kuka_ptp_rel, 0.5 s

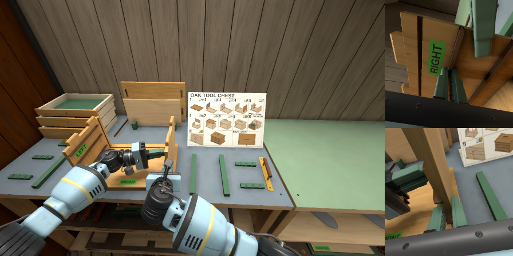R joints 51 -8 -67 85 -28 -78 70, 528 114 102, 90 5 -43, 4 -100 -4, 12. L joints 52 32 -38 70 -47 54 -1, 584 135 138, 30 -95 -3, 1 4 -100, 5. Torso joints 490. Base. Head 2 36. Camera 138 3 589, 81 3 -59, 4 -100 0

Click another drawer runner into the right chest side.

R: GRIP(0.0)
L: PTP_REL {A1 0.09, A2 0.14, A3 0.06, A4 -0.38, A5 0.25, A6 0.84, A7 -0.14}
L: GRIP(20.0)
